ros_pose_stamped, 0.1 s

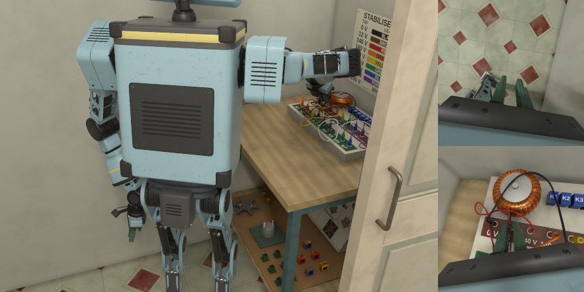R 598 -459 903, 44 -34 -83, -60 -80 1, 11. L 34 288 474, -15 21 -97, 88 47 -4, 20. Base. Camera -1139 -349 1682, 84 18 -52, 20 -98 -2
right_pose: {position: {x: 0.5976, y: -0.4595, z: 0.9031}, orientation: {x: 0.909, y: -0.301, z: 0.274, w: 0.095}}
right_gripper: {position: 0.0106}
left_pose: {position: {x: 0.0338, y: 0.2884, z: 0.4736}, orientation: {x: -0.514, y: -0.848, z: -0.051, w: 0.121}}
left_gripper: {position: 0.0203}
base: {forward: 0.0000, left: 0.0000, turn_left: 0.000}

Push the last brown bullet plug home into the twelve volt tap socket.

right_pose: {position: {x: 0.5990, y: -0.4581, z: 0.9046}, orientation: {x: 0.882, y: -0.371, z: 0.266, w: 0.116}}
right_gripper: {position: 0.0000}
left_pose: {position: {x: 0.0338, y: 0.2883, z: 0.4735}, orientation: {x: -0.514, y: -0.848, z: -0.051, w: 0.121}}
base: {forward: 0.0002, left: 0.0001, turn_left: 0.000}
